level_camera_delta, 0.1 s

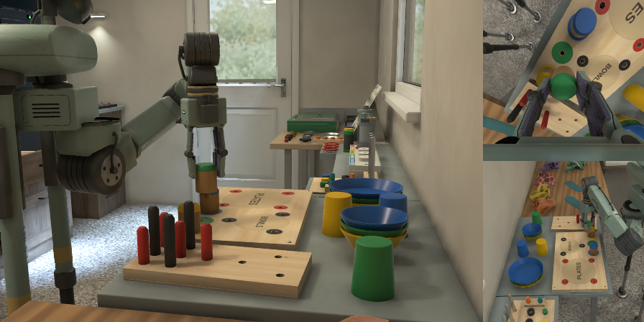R -78 204 1052, 1 100 0, 92 -1 39, 44. Base. Camera 351, 0 18 98, 100 1 0

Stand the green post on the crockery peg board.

R486518529501500501491
